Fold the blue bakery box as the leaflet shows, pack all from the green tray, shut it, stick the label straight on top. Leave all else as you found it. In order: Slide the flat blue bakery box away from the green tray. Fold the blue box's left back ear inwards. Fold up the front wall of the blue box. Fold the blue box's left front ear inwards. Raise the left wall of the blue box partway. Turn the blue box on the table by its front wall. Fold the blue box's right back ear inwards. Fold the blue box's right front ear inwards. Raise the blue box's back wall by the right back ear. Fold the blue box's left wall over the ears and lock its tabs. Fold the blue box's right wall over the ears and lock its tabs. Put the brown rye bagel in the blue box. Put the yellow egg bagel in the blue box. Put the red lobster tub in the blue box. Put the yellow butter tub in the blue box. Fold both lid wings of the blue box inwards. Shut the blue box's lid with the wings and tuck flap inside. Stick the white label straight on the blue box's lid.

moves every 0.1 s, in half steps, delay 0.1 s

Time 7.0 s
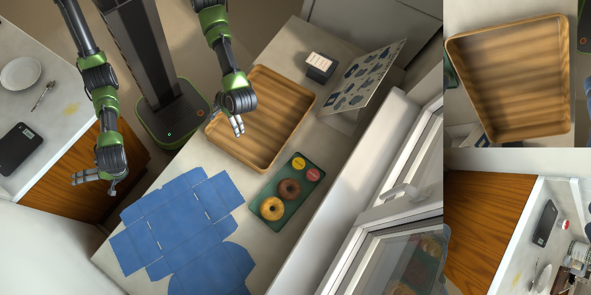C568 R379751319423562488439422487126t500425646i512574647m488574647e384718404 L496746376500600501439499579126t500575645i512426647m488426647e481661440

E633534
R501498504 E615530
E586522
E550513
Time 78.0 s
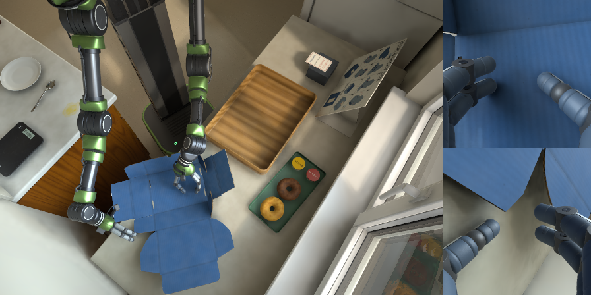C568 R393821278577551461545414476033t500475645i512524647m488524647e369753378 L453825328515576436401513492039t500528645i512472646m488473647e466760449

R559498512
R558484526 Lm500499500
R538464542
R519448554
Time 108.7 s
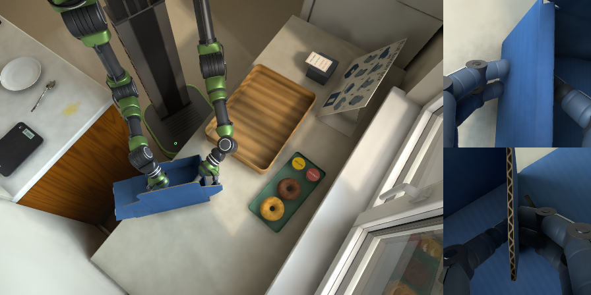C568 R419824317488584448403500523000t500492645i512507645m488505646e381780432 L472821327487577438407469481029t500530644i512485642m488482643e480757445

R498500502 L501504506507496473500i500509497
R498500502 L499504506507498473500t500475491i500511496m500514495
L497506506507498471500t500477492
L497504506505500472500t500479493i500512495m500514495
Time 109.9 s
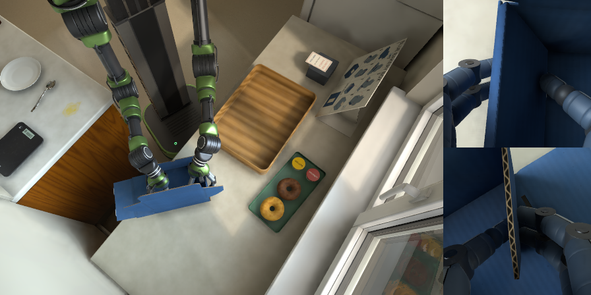C568 R419824317488585448403500523000t500492645i512506645m488506646e381780432 L471819327519580443403508478035t500530643i512478645m488478644e472760448

L485454509495502489500t500508502i500486501m500490502
L487464507495502493500t500507502i500486501m500492501
L493480505t500505502i500494501m500495501
L498492504i500500501
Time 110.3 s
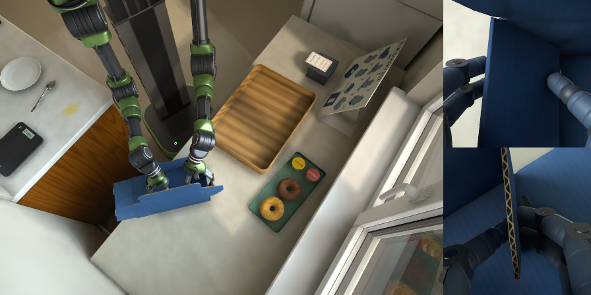C568 R419824317488585448403500523000t500492645i512506645m488506646e381780432 L469814328524577442403514478054t500539645i512466646m488469646e470762451

R500502502
hold
Lt500499500
hold
Lt500496499
L502500502t500496499
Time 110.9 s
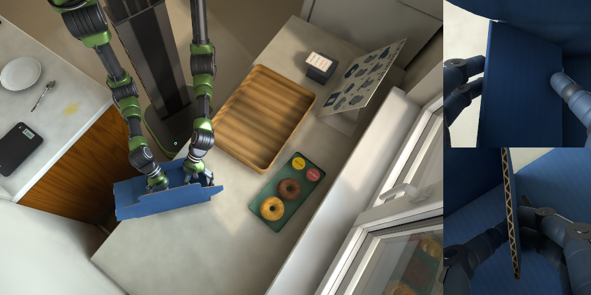C568 R419824317487585448403500523000t500492645i512506645m488506646e381780432 L468813328524577441403514478058t500541646i512465647m488466647e469762451

Lt500496499
Lt500492499i500506499m500506499
Lt500480496i500516497m500514497
Lt500474493i500522495m500521495
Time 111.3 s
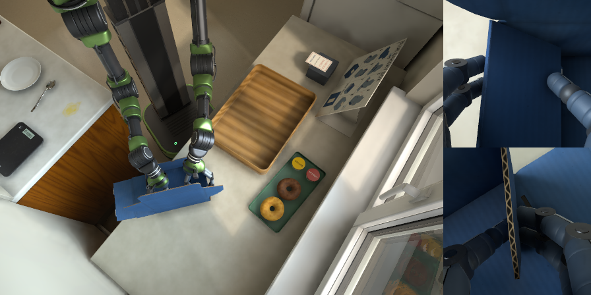C568 R419824317488585448403500523000t500492645i512506645m488506646e381780432 L468813328524577441403514478052t500536645i512467647m488468646e469762451

Lt500485496i500514497m500513497
Lt500493499i500512498m500511499
Lt500500502i500507500m500506500
L498506504497500506500t500500501i500504500m500503500
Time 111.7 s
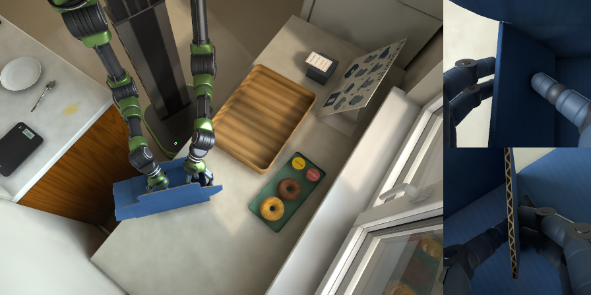C568 R419824317487585448403500523000t500492645i512507646m488506646e381780432 L469813328524577441403514478028t500522642i512476646m488478645e470762451

L498516504492498517500t500499499i500499499m500499499
L500528504487498527500
L499534506485498533500t500501499i500498499m500499499
Rt500520490m500481490 L502534504485498531500
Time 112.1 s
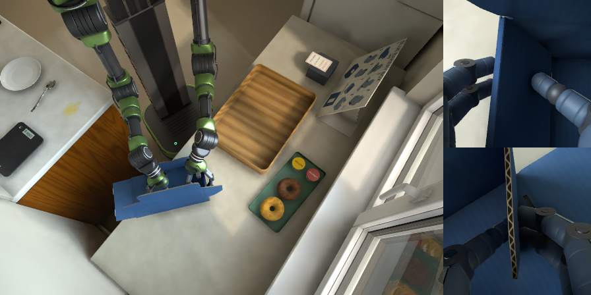C568 R419824317487585448403500523000t500492645i512507646m488506646e381780432 L468815328517576437403503477031t500522642i512474645m488475645e471763453

L504530504485498527500
L502526502488498523500
L502524502490498519500t500499500
L502524502493498513500m500505499
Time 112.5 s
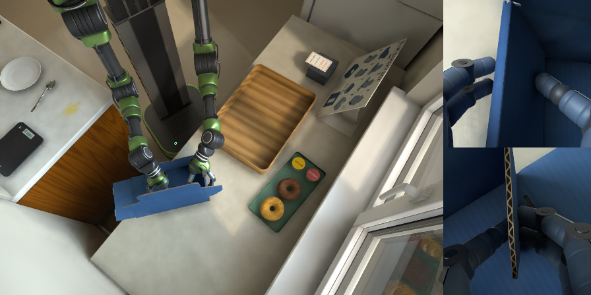C568 R419824317487585448403500523000t500492645i512507646m488506646e381780432 L468818328507573431404486477036t500525642i512473645m488472645e473765455

L502524502495500508500
L502526502498500504500t500497500m500506499
L500526502m500507498
L500530504t500503503i500498501m500501501
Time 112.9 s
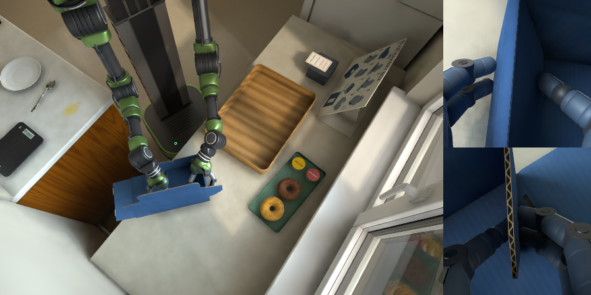C568 R419824317487585448403500523000t500492645i512507646m488506646e381780432 L468820327503570429405481477038t500528643i512473645m488472645e474765455

L500532504t500500502i500501501m500502501
L500532504t500495500i500503500m500504500
Li500505499m500506499
L502528504t500493499
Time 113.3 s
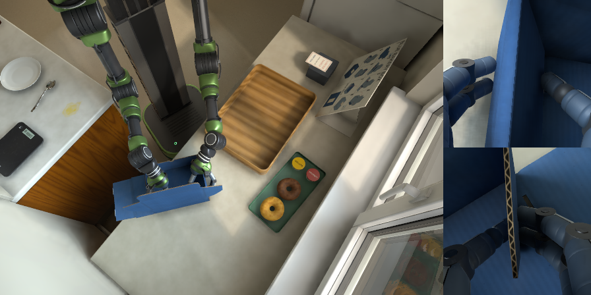C568 R419824318487584448403500523000t500492645i512507646m488506646e381780432 L468821327503572431405481476041t500530645i512473646m488471646e474764453

Lt500495500i500502500m500504500
Lt500496500
Lt500497500i500500501m500502500
Lt500498500
Lt500499500i500499500m500501500
Lt500498500
L502526502494502499500t500494499i500503499m500504499
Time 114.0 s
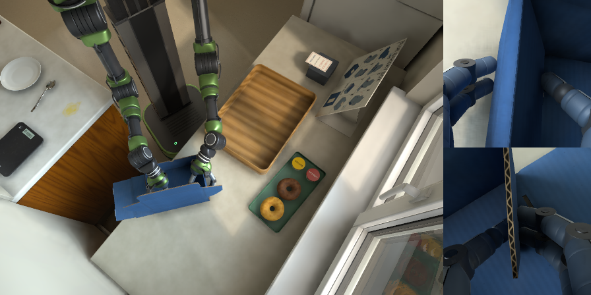C568 R419824318487584448403500523000t500492645i512507646m488506646e381780432 L468822328504573431405482475042t500531645i512473646m488471646e474764453

L502526502494502497500t500491498i500505499m500506499
L502528502494502495500
L504528502495504493500t500491498m500507499
L504528502495504493500i500504499
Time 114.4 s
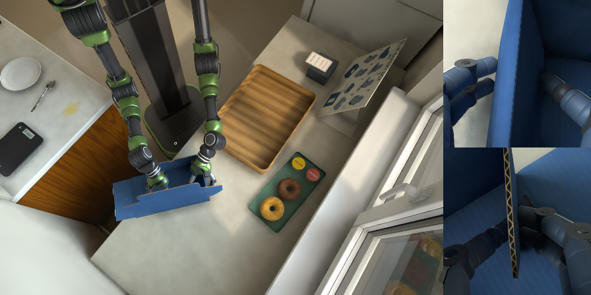C568 R419823318487584448403500523000t500492645i512507646m488506646e381780432 L469822328505573432405483475039t500530645i512475646m488472646e474763453

L504528502495504493500
L504530502m500505499
L504530502494502495500
L504532502494502495500
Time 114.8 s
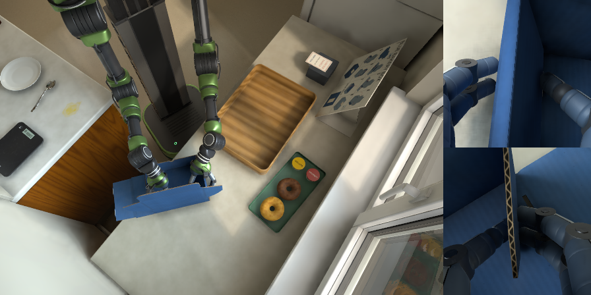C568 R419823318487584448403500523000t500492645i512507646m488506646e381780432 L469822328506573432404486476038t500529645i512475646m488473646e474763453

L504534502494502495500
L504536504494502495500
L504536504494502495500
hold
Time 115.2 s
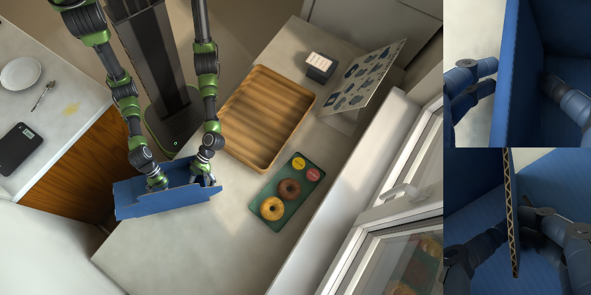C568 R419823318487584448403500523000t500492645i512507646m488506646e381780432 L469822327508574433404488476037t500529644i512476646m488474646e474763452

hold
hold
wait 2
L504522504492502501500t500494500i500502500m500503500
L502510504492502503500t500496500i500501500m500502500
